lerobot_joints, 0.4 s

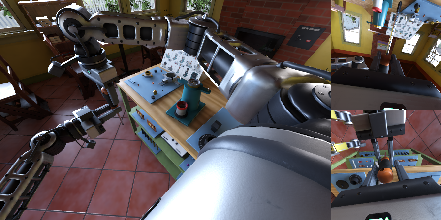R joints 93 33 -83 95 -87 98 143, 459 -122 1069, 0 0 -100, 99 17 0, 47. L joints 39 16 -53 85 -64 38 -74, 458 -124 1020, 8 -100 -4, 100 8 -1, 27. Torso joints 468. Base. Head -42 47. Camera 99 -53 1341, 51 -46 -73, -67 -74 0
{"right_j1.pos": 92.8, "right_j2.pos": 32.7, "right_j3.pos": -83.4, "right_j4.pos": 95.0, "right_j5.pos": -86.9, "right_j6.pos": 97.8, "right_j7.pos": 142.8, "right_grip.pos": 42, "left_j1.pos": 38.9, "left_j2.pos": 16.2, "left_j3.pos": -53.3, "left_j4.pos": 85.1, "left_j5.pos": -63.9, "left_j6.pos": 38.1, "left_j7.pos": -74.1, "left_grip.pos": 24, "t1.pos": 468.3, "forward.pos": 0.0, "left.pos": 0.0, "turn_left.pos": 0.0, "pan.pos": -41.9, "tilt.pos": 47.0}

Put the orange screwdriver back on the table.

{"right_j1.pos": 86.5, "right_j2.pos": 40.3, "right_j3.pos": -76.6, "right_j4.pos": 95.5, "right_j5.pos": -79.6, "right_j6.pos": 88.9, "right_j7.pos": 135.6, "right_grip.pos": 43, "left_j1.pos": 38.9, "left_j2.pos": 16.3, "left_j3.pos": -53.2, "left_j4.pos": 85.1, "left_j5.pos": -63.8, "left_j6.pos": 38.1, "left_j7.pos": -74.1, "left_grip.pos": 12, "t1.pos": 468.2, "forward.pos": 0.1, "left.pos": 0.0, "turn_left.pos": 0.0, "pan.pos": -41.9, "tilt.pos": 47.0}
